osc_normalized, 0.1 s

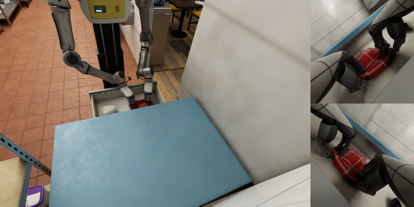R 418 60 723, 22 6 -97, 94 26 23, 7, tips 16 36 134, 25 60 136, 6 59 136, -12 63 131. L 418 185 723, 21 -6 -98, -94 28 -22, 13, tips 16 -34 134, 25 -62 136, 6 -65 135, -12 -66 131. Base. Camera 1196 -134 1642, -59 31 -75, 36 93 10

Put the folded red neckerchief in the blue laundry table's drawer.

[0.003, -0.002, 0.000, 0.020, -0.044, 0.002, 1.00, 0.001, 0.008, 0.006, 0.000, -0.014, 0.003, 0.000, -0.017, 0.002, 0.000, -0.010, 0.000, 0.006, -0.002, 0.000, -0.020, -0.052, -0.001, 0.90, 0.000, 0.000, 0.000, -0.006, 0.016, 0.001, 0.000, 0.011, 0.000, 0.000, 0.014, 0.000, 0.000, 0.000, 0.000]
